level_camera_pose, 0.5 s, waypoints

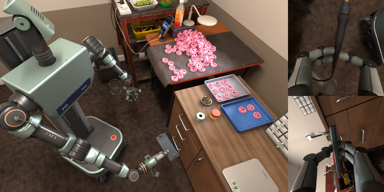R 128 985 351, 83 6 55, -19 96 19, 6, tips 0 -12 145, 12 11 147, -12 12 146. L -107 1239 915, 14 97 -20, -83 0 -56, 8, tips 0 14 129, 12 -10 130, -12 -13 129. Camera 1605, 0 79 62, 100 1 0
R532746338583506555481596519006t500500500i500500500m500500500 L473810479514597480417500444008t500500500i500500500m500500500

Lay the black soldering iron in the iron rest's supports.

R532734338583505555481596519000t500520490i500483492m500479490 L473798479514597480417500444000t500488493i500515490m500506497
